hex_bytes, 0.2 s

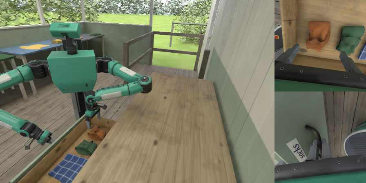R -506 808 734, 77 64 0, -62 75 21, 10. L -288 715 863, 0 100 0, -33 0 -94, 110. Base. Camera 1493, 1 47 88, 100 -3 0

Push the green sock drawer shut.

800800800800800800FFF78890A5FA80080080000A800800800
